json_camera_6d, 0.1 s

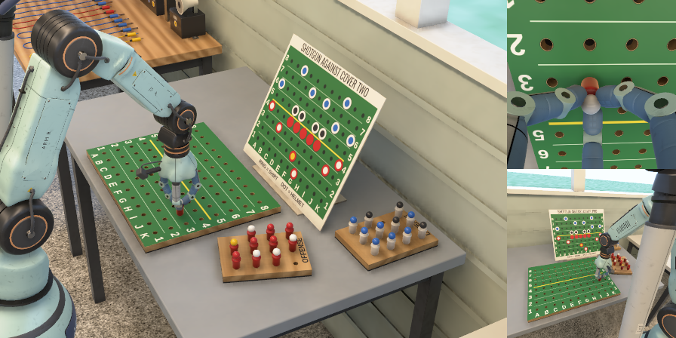R -179 81 1769, -2 81 58, 4 -58 81, 9, tips 0 -13 144, 11 7 143, -10 7 143. Base. Camera 1092, 1 -84 -55
{"arm": {"position": [-0.179, 0.081, 1.769], "rotation": [-0.999, -0.037, 0.024, 0.041, -0.579, 0.814], "gripper": 0.009, "thumb": [0.000, -0.013, 0.144], "index": [0.011, 0.007, 0.143], "middle": [-0.010, 0.007, 0.143]}, "base": [0.000, 0.000, 0.000]}

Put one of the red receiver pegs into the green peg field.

{"arm": {"position": [-0.179, 0.081, 1.769], "rotation": [-0.999, -0.038, 0.023, 0.041, -0.576, 0.816], "gripper": 0.007, "thumb": [0.000, -0.015, 0.144], "index": [0.012, 0.008, 0.143], "middle": [-0.011, 0.008, 0.143]}, "base": [0.000, 0.000, 0.000]}
